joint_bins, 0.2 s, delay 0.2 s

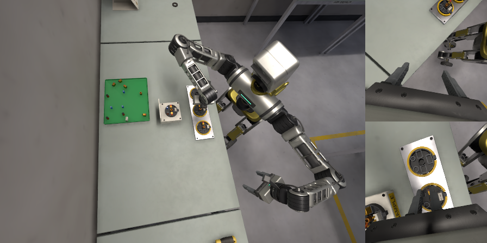R joints 119 40 -105 131 -61 95 -149, 265 -167 69, -17 -25 -95, -82 57 0, 18. L joints 122 74 -96 100 -55 99 -55, 379 306 177, 0 -42 -91, -100 -1 0, 84. Torso joints 298. Base. Camera 700 60 953, -29 -21 -93, -77 63 10

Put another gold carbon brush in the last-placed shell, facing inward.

132 151 114 106 128 135 150 67 128 129 128 128 128 128 128 194 129 128 128 128
